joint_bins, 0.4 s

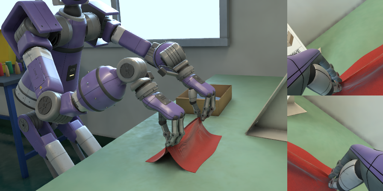R joints 63 23 -15 90 21 -83 15, 623 -242 876, 0 0 -100, 100 -4 -1, 0, tips 15 37 125, 22 51 126, 4 52 126, -13 47 121. L joints 88 8 -63 74 25 -79 54, 631 -35 875, 0 0 -100, -100 3 0, 0, tips 16 -39 124, 22 -51 126, 5 -50 125, -13 -47 122. Torso joints 412. Base. Camera 988 -957 1228, -51 82 -27, 86 51 -8

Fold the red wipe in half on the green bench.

140 128 128 136 131 110 129 0 128 128 128 128 128 128 128 128 128 128 128 128 139 133 130 139 138 114 129 0 128 128 128 128 128 128 128 128 128 128 128 128 128 128 128 128
